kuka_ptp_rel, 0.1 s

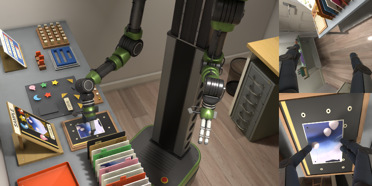R joints 3 1 83 37 -69 108, 497 -181 21, -1 -1 -100, -50 -86 1, 74, tips 0 -45 143, 12 46 146, -12 46 146. L joints 26 -18 138 0 -110 -1, 404 374 260, 69 32 -65, -59 -28 -76, 126, tips 0 75 145, 12 -74 147, -12 -74 147. Torso joints 760. Base. Camera 1414 687 1434, -62 -40 -68, -60 80 8

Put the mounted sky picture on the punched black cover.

R: PTP_REL {A1 -0.04, A2 -0.05, A3 0.48, A4 -0.10, A5 -0.31, A6 0.30}
R: GRIP(58.8)
L: PTP_REL {A1 0.06, A2 -0.06, A3 0.05, A4 0.02, A5 0.03, A6 -0.05}
